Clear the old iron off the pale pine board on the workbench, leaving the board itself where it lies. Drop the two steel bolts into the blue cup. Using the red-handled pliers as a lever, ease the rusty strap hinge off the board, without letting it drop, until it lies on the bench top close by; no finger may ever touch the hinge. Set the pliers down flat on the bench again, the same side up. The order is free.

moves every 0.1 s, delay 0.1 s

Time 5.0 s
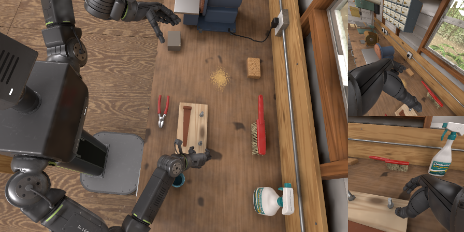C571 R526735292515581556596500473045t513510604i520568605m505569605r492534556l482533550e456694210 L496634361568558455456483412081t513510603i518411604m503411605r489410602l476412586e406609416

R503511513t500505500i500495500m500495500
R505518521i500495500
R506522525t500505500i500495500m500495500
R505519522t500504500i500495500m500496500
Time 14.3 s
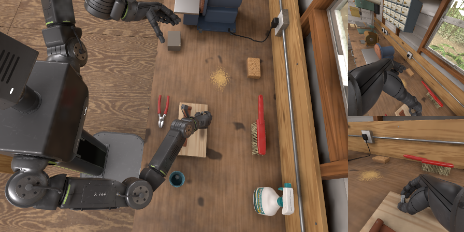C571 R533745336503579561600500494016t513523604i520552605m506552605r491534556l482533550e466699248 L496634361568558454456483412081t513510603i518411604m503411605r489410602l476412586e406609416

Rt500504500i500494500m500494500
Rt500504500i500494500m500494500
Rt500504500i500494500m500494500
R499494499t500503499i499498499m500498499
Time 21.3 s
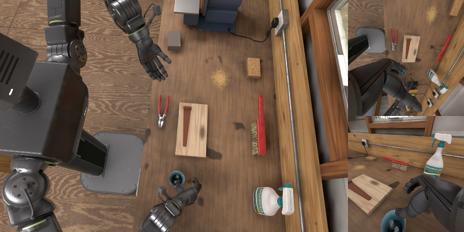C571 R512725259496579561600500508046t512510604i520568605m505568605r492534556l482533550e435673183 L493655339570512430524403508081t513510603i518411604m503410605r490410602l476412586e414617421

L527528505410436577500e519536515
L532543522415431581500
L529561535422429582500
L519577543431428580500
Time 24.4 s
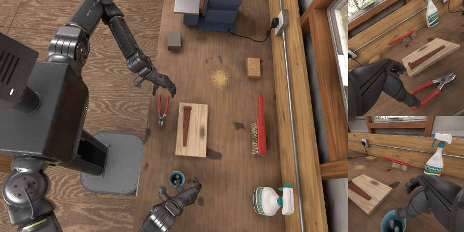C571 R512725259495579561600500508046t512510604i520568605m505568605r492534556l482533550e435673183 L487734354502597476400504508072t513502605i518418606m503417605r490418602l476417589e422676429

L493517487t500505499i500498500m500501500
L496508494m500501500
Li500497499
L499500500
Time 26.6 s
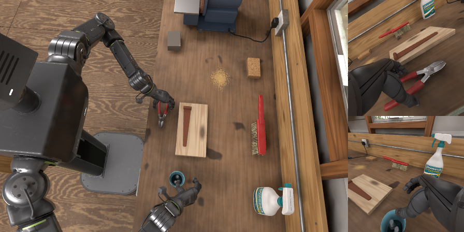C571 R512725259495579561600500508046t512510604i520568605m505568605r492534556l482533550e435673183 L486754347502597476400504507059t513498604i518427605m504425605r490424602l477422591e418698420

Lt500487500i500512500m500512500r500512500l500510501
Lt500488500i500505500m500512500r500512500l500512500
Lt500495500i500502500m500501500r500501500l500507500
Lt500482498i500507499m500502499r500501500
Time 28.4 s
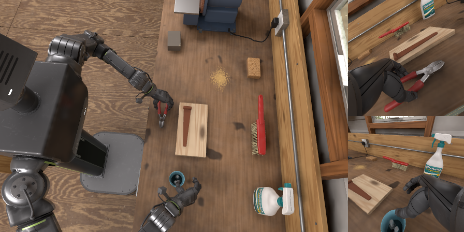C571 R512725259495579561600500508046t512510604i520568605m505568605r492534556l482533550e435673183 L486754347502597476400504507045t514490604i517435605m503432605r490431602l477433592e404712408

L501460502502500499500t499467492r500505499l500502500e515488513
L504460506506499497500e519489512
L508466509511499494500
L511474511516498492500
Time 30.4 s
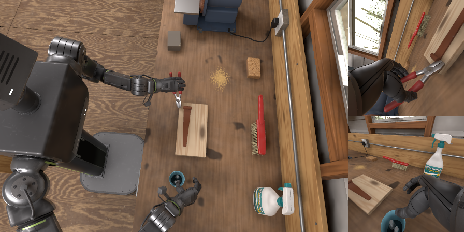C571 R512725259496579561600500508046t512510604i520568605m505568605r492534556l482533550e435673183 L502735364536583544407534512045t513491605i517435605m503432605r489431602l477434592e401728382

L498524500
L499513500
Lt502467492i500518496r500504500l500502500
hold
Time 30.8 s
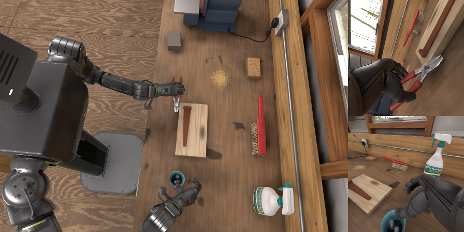C571 R512725259495579561600500508046t512510604i520568605m505568605r492534556l482533550e435673183 L502745364536583544407534512044t511490604i517435605m504432605r490433602l477437592e398728380

hold
L499499500t503467492l500501500
R499494500e502492500 L499494500e502495501
R499486500e502484500 L499486500e502487501
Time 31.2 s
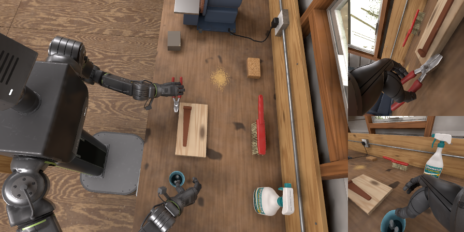C571 R512725259495579561600500508046t512510604i520568605m505568605r492534556l482533550e435673183 L502745364536583543407534512044t511490604i517435605m504432605r490434602l477438592e397728380

R499477501e501477500 L499477500e502479501
R498471501e500473500 L499470501e502475500
R498468501e500472500 L499467501t504467491e503474500
R499470500e500473500 L499470500e502474500
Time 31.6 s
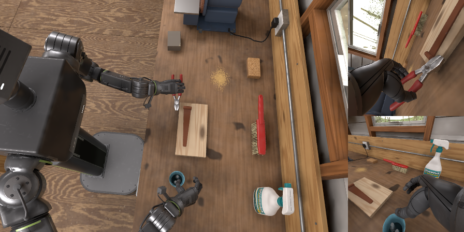C571 R512717259496579561600500508046t512510604i520568605m505568605r492534556l482533550e435666183 L502737364536583543407534513044t511490605i518435605m504432605r490434602l477439592e398722381

R499473501e501474501 L499473500e501474500
R499479501e501476501 L499479500e499474499
Le499482499
hold
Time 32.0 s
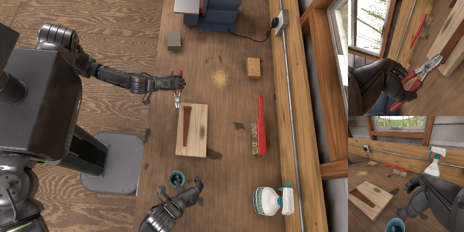C571 R512708259495579561600500508046t512510604i520568605m505568605r492534556l482533550e435657183 L502729364536583543407534512044t513490605i518434605m504432605r490434602l477439592e398713381

hold
hold
L500498500504498499500
L500498501508496498500
L501501501513493496500
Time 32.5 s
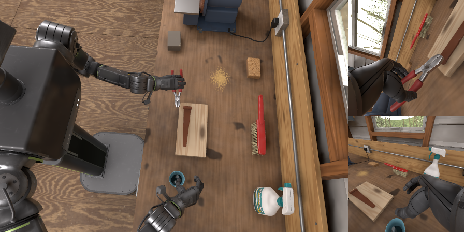C571 R512708259495579561600500508046t512510604i520568605m505568605r492534556l482533550e435655183 L502728364536581546407534512044t513490605i518434605m504432605r490434602l477439592e398712379

L502503501515491495500
L502508500512493496500
L501513500
L501517500
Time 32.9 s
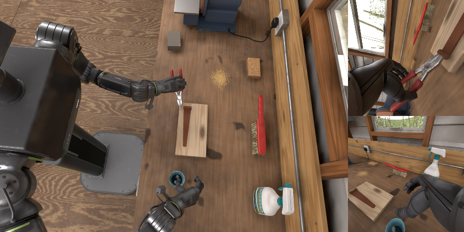C571 R512708259495579561600500508046t512510604i520568605m505568605r492534556l482533550e435655183 L503730365535572560407537509044t514490605i518434605m504432605r490434602l477439592e398714372

L503517500
L512512500
L522505500
L530501499
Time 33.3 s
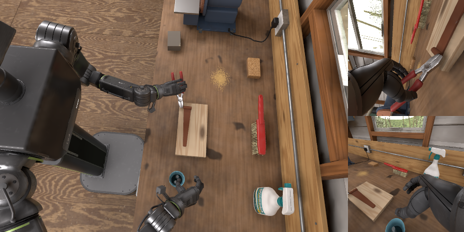C571 R512708259496579561600500508046t512510604i520568605m505568605r492534556l482533550e435655183 L505735365534571561408537509044t513490605i518434605m504432605r490434602l477439592e399714371

L533499498
L533499496e534502495
L532498494e536500500
L531498492e538497503
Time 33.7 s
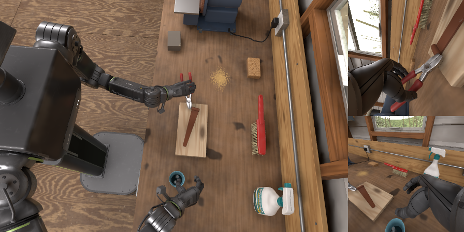C571 R512708259495579561600500508046t512510604i520568605m505568605r492534556l482533550e435655183 L517736364534571561407537509044t513490605i518434605m504432605r490434602l477439592e413715369

L531498491e537497500
L530499488e534497494
L530498486e534496493
L529498484e536493495
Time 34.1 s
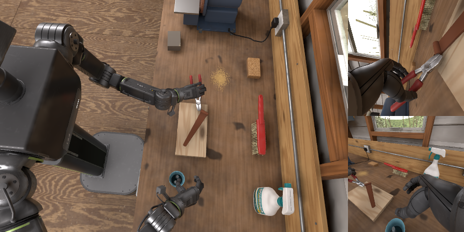C571 R512708259496579561600500508046t512510604i520568605m505568605r492534556l482533550e435655183 L527736361534571561407537509044t513490605i518434605m504432605r490434602l477439592e422715369

L527498483e536491498
L524498483e534490498
L522498484t500468491m500510497e529491495
L518498486e524492493
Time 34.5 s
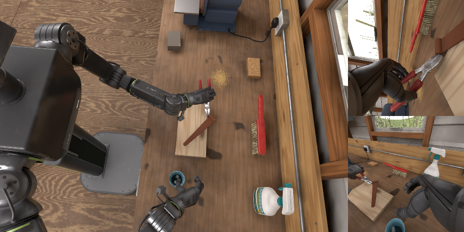C571 R512708259496579561600500508046t512510604i520568605m505568605r492534556l482533550e435655183 L538736354534571562407537509044t514490605i518434605m504432605r490434602l477439592e436711367

L515499488e520493494
L512499488e518493495
L511499489e517494495
L510498488e515494492
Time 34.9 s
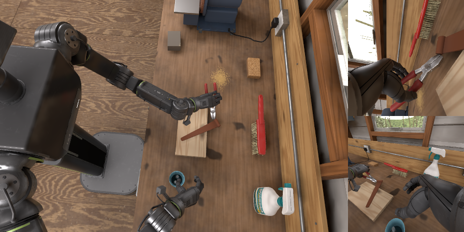C571 R512708259496579561600500508046t512510604i520568605m505568605r492534556l482533550e435655183 L544736350534571561407537509044t513490604i518434605m504433605r490434602l477439592e443709365

L508497489
L504490494
L500482499
L495468496
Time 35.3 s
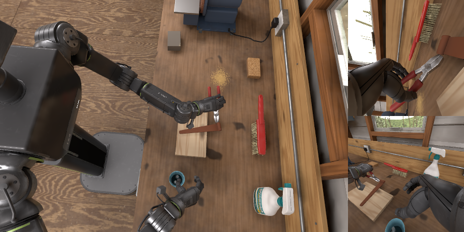C571 R512708259495579561600500508046t512510604i520568605m505568605r492534556l482533550e435655183 L546735346534571561407537509044t513490604i518434605m504433605r490434602l477439592e445708363

L492459489
L490458482
L490464481e502500485
L492477486
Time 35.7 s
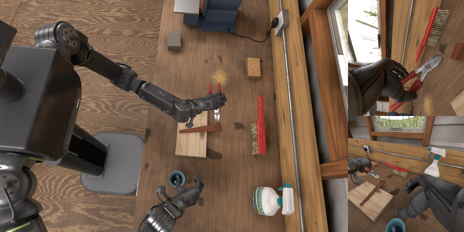C571 R512708259495579561600500508046t512510604i520568605m505568605r492534556l482533550e435655183 L545723343535571561408537509044t513490604i518434605m504433605r490434602l477439592e446708362

L495488493
hold
hold
hold
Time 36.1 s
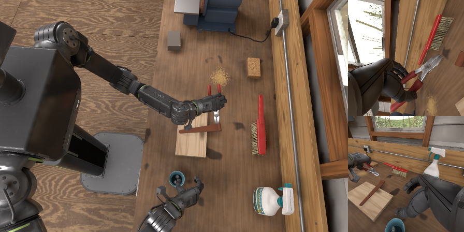C571 R512708259495579561600500508046t512510604i520568605m505568605r492534556l482533550e435655183 L543718340535571561407537509044t513490604i518434605m504433605r490434602l477439592e446708359

hold
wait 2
R499504501e501506501 L499504501e501505499
R499512501e501514501 L499512501e501513499
R499522501e501522501 L499522501e501521499
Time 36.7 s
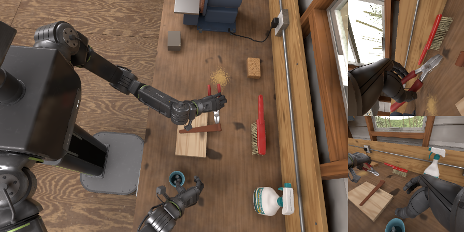C571 R512709259496579561600500508046t512510604i520568605m505568605r492534556l482533550e435657183 L543718340535571561408537509044t513490604i518434605m504433605r490434602l477439592e446710359

R499528501e502527501 L499527501e501525500
R499529501e501528501 L499529500e501526500
R498525501e501527501 L499525501e501526500
R498517501e501521500 L499517501e502522499
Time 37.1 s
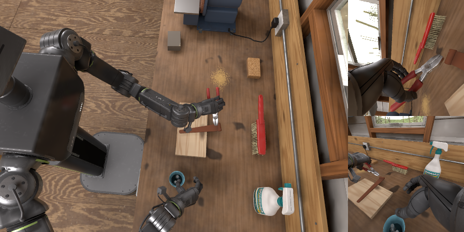C571 R512718259495579561600500508046t512510604i520568605m505568605r492534556l482533550e435666183 L543728340535571561407537509044t513490604i518434605m504433605r490434602l477439592e445719359

hold
hold
hold
hold
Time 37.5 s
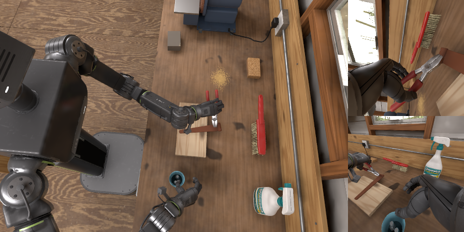C571 R512721259496579561600500508046t512510604i520568605m505568605r492534556l482533550e435669183 L543731340535571561408537509044t513490604i518434605m504433605r490434602l477439592e446722359

L500505503498501500500
L501511506496502499500
L501516506
L501517505
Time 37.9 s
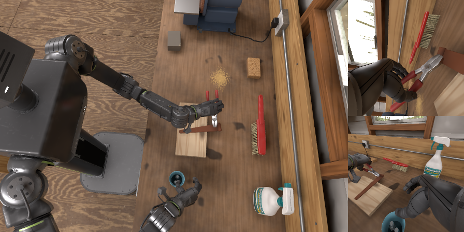C571 R512722259495579561600500508046t512510604i520568605m505568605r492534556l482533550e435669183 L543734341536573559408537510044t513490604i518434605m504433605r490434602l477439592e445722360

L504515503499499500500
L508512503500496500500
L513509504500489500500
L517507506500484499500
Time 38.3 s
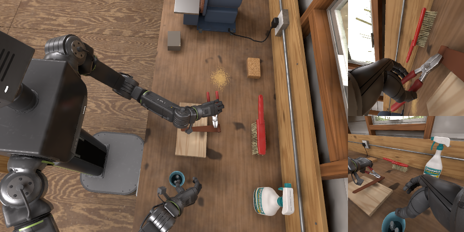C571 R512721259496579561600500508046t512510604i520568605m505568605r492534556l482533550e435669183 L546739342534573559408538507044t513490604i517434605m504433605r490434602l477439592e445722360

L520505509500482500500
L523503511500484500500
L524501513500487500500t502467492i500519496r501503500
L524500514500489500500
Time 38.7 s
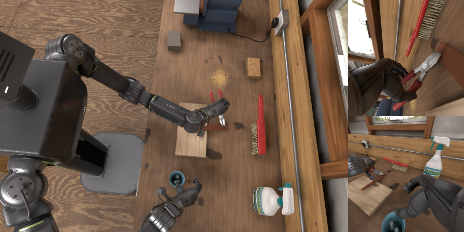C571 R512722259496579561600500508046t512510604i520568605m505568605r492534556l482533550e435669183 L553741345522573565408538488044t512490604i518434605m504433605r490436602l477439592e453718352

L524499515500491500500t502468492r500504499
L524499516500493500500
L525499517500495499500r499504499
L525499519
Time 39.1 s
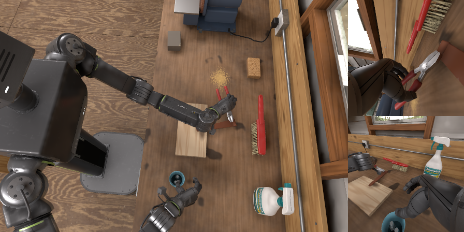C571 R512722259496579561600500508046t512510604i520568605m505568605r492534556l482533550e435669183 L562742351514573567410538478043t512489604i519434606m504433605r490440601l477439592e465707346

L522499518499498499500
L517499516499499500500t504468491r500502500
L508497509
L501496503
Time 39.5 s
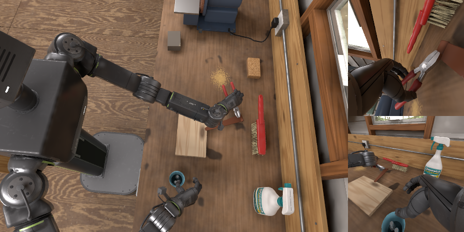C571 R512722259496579561600500508046t512510604i520568605m505568605r492534556l482533550e435669183 L569742355513573567411538477043t513489604i519434606m504433605r490443601l477439592e471700345

Lr500498501
hold
hold
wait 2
L498498501
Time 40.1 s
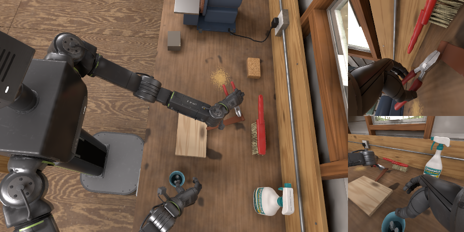C571 R512722259495579561600500508046t512510604i520568605m505568605r492534556l482533550e435669183 L569741355514573567410538477043t514489604i519434606m504433605r490441602l477439592e472700345

L498498502
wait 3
L496496501
L494495500
L489494500
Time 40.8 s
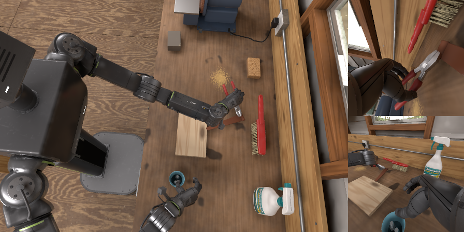C571 R512722259495579561600500508046t512510604i520568605m505568605r492534556l482533550e435669183 L569741356514573567410538477043t514489604i519434606m504433605r490441602l477439592e471701346

L483496500499500500500t502469492i498521495
L475498501497500501500
L469500501495500501500
L466501502495500501500
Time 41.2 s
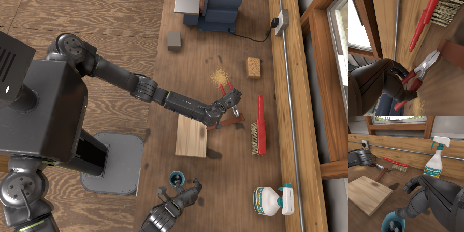C571 R512722259495579561600500508046t512510604i520568605m505568605r492534556l482533550e435669183 L563740355513575565410537476043t514489604i518434606m503434604r489441602l477439592e464709350

L466502502495500501500
L471502502496500501500
L477502502497500501500
L486501501
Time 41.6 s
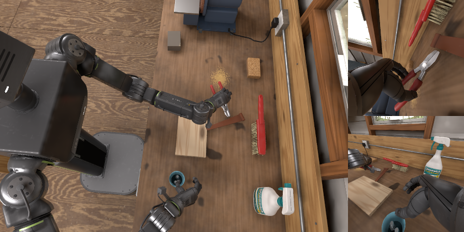C571 R512722259495579561600500508046t512510604i520568605m505568605r492534556l482533550e435669183 L553741355513578561410535474043t514489604i518434606m503434604r489441602l477439592e456716353

L492500501t500469492m500508499
hold
hold
hold
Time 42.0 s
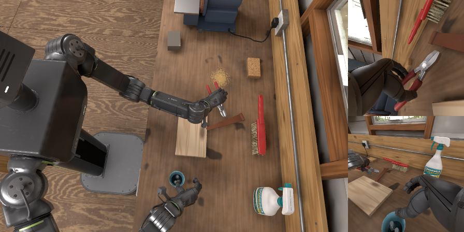C571 R512722259495579561600500508046t512510604i520568605m505568605r492534556l482533550e435669183 L550742355512579560410534474043t514489604i517434606m503434605r489441602l477439592e453718354

L500501500
L500504500
L501509499
L501511498
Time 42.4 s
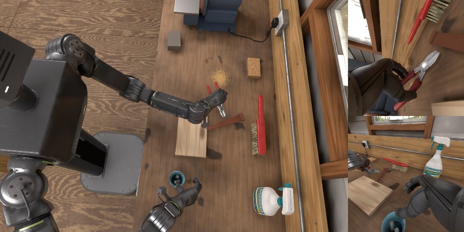C571 R512722259495579561600500508046t512510604i520568605m505568605r492534556l482533550e435669183 L550743355512579560410534474043t513489604i517434606m503433605r490441602l477439592e454718353

L502509495
L503506493
L504503490
L505501488
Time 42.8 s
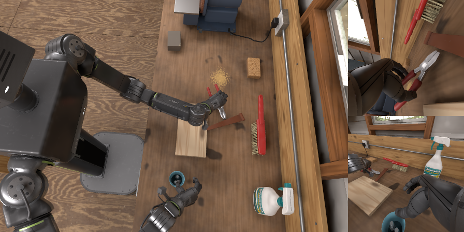C571 R512722259495579561600500508046t512510604i520568605m505568605r492534556l482533550e435669183 L551746354512579560410534474043t513489604i517434606m503433605r490441602l477439592e454717352

L506499487
L506499487
L505499489
L503499491
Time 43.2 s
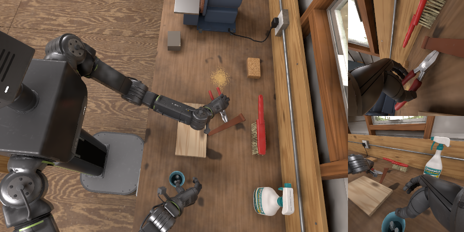C571 R512722259496579561600500508046t512510604i520568605m505568605r492534556l482533550e435669183 L553746350512579560410534474043t513489604i517434606m503433605r490441602l477439592e457715349

L501499495
L500499499
L498497504
L496497507
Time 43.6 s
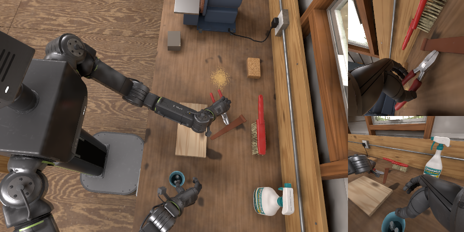C571 R512722259495579561600500508046t512510604i520568605m505568605r492534556l482533550e435669183 L555746347512579560410534474043t513489604i517434606m503433605r490441602l477439592e458713347

L496497507
hold
hold
L498499501
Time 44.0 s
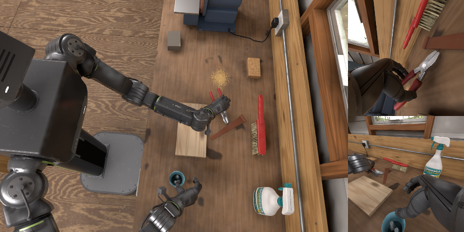C571 R512722259495579561600500508046t512510604i520568605m505568605r492534556l482533550e435669183 L554746349512579560410534474043t513489604i517434606m503433605r490441602l477439592e457714348

hold
hold
L496494505497502499500
L492488510494505498500
L485483515491509498500e478516528
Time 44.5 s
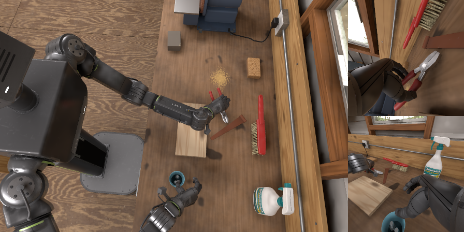C571 R512722259495579561600500508046t512510604i520568605m505568605r492534556l482533550e435669183 L553745349513580558409534474043t513489604i517434606m503433605r490441602l477439592e457715349

R499499502500500500500 L477482516490512498500
L468486511490516499500
L461491505492520500500
L456496500493522502500
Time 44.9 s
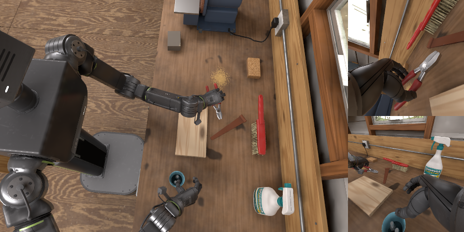C571 R512722259495579561600500508046t512510604i520568605m505568605r492534556l482533550e435669183 L544740353524586544406533487043t513489604i517434606m503433605r490441602l477439592e443723362

L455499498494522502500
L455500498494522503500
L455501497494522503500
L453501496494519504500e464496541
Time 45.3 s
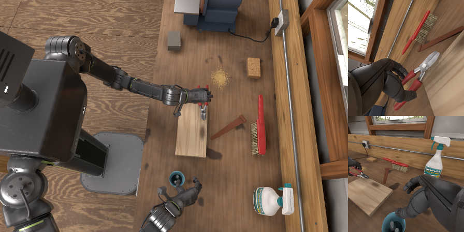C571 R512722259495579561600500508046t512510604i520568605m505568605r492534556l482533550e435669183 L529740352532590531405530510043t513489604i517434606m503433605r490441602l477439592e428726375

L451502495495516506500e466494537
L449503494496513507500
L447504493498510509500
L446504492498509509500
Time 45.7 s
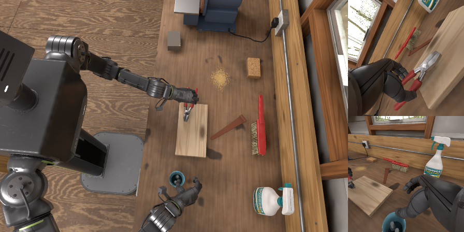C571 R512722259495579561600500508046t512510604i520568605m505568605r492534556l482533550e435669183 L512741350530593521406524525043t513489604i517434606m503433605r490441602l477439592e416724386

L446505492499508510500
L447507492499508510500
L450510493499507509500
L462515496499505508500
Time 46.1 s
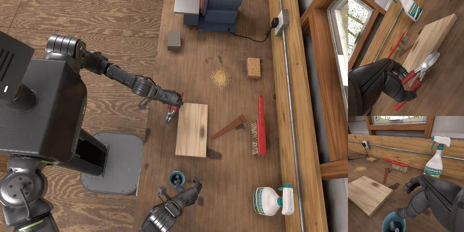C571 R512722259495579561600500508046t512510604i520568605m505568605r492534556l482533550e435669183 L494744347521596518407515534043t513489604i517434606m503433605r490441602l477439592e405721392

L476520498499502506500
L488521500
R499500500 L494520500499500503500
L497515500
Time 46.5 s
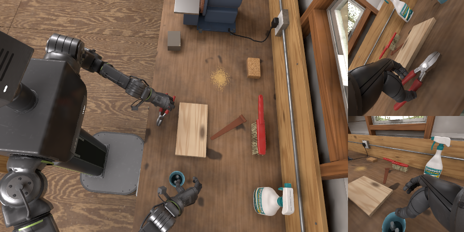C571 R512722259495579561600500508046t512510604i520568605m505568605r492534556l482533550e435669183 L488750346517597516407510535043t513489604i517434606m503433605r490441602l477439592e400720393

L497510500
hold
hold
hold
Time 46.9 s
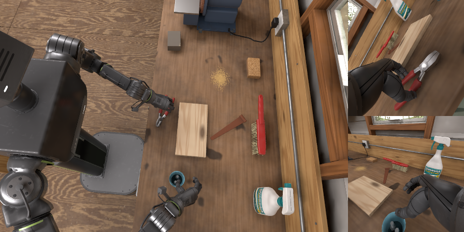C571 R512722259495579561600500508046t512510604i520568605m505568605r492534556l482533550e435669183 L488753346516598516407509535043t513489604i517434606m503433605r490441602l477439592e399720392

Lt500484497i500511498m501504499
Lt501500500i501500500m500501500
L499499501t500501500i500499500m500499500r500499500l500499500
L500498500t500502500i500499500m500498500r500498500l500498500
L499492501t500502500i499498500m500497500r500497500l500497500
L499485501t500502500i500498500m500497500r500496500l500496500
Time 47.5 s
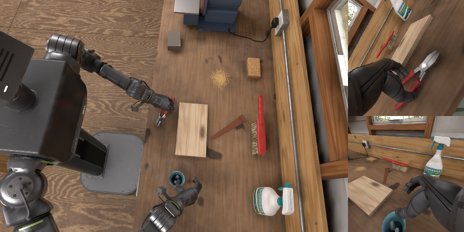C571 R512722259495579561600500508046t512510604i520568605m505568605r492534556l482533550e435669183 L488753346516598516407509535047t513491604i518431606m503432605r490440602l477438592e399720392

L500477503499500500500t500508500i500492500m500492500r500488500l500488500
L501473505497500502500t500510500i500489500m500489500r500486501l500484498
L502475508492500505500t500507500i500493500m500492500r500486500l500488498
L503479510486501507500m500497500
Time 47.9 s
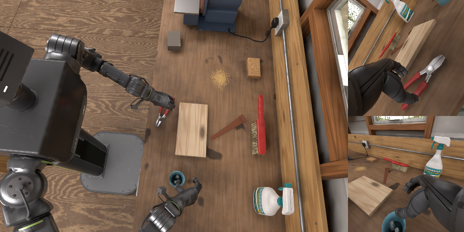C571 R512722259495579561600500508046t512510604i520568605m505568605r492534556l482533550e435669183 L488746347515598514407509535061t513498605i517424606m503424605r489429602l477426592e401719394

L503483513483501509500
L503485514481501510500
L504486515481501510500t500499500
L504485515481501510500
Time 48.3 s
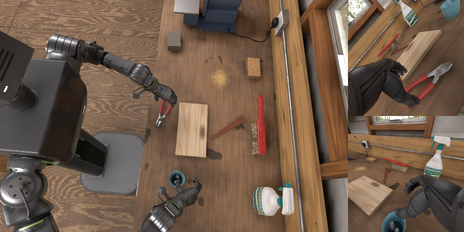C571 R512722259495579561600500508046t512510604i520568605m505568605r492534556l482533550e435669183 L489740350504600494406506535067t513501604i517422606m503421605r489421602l477421590e405714402

L504485515481501510500
L504486515481501510500
L504486515481501510500
L504487515481501509500
